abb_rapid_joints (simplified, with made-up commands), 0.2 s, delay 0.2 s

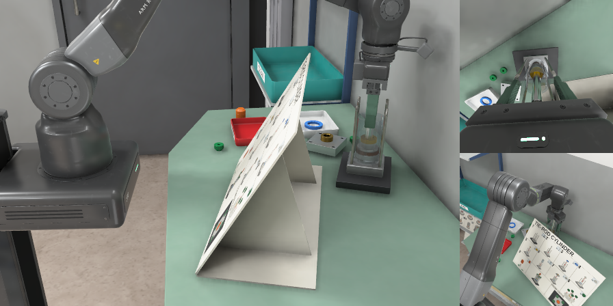R joints -7 51 60 0 69 -155, 684 8 144, 0 0 -100, -31 -95 0, 73. Torso joints 502. Base. Camera 373 -956 531, 1 90 -44, 100 -2 -2
MoveAbsJ [-6.7,50.6,60.4,0.0,69.1,-155.0], v10, fine, tool0;
g_MoveTo 72.5;
Set_torso [502.2];
Set_base [0.0,0.0,0.0];

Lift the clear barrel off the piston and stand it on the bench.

MoveAbsJ [-6.7,50.5,60.5,0.0,68.8,-155.0], v10, fine, tool0;
g_MoveTo 21.9;
Set_base [0.1,0.1,0.0];
